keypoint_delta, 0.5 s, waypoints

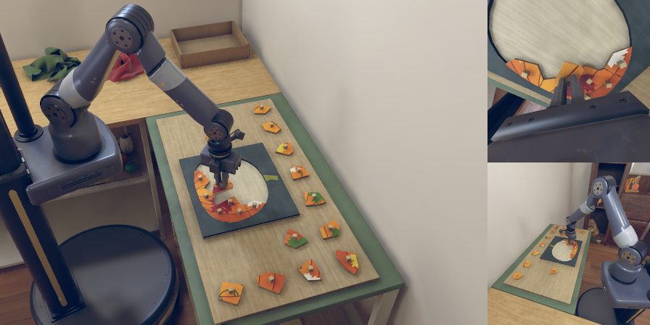R -71 1035 1045, 0 100 1, 91 0 -40, 11. Base. Camera 1915, 0 67 74, 100 0 0

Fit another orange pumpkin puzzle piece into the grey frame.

R504521492509501494491501507
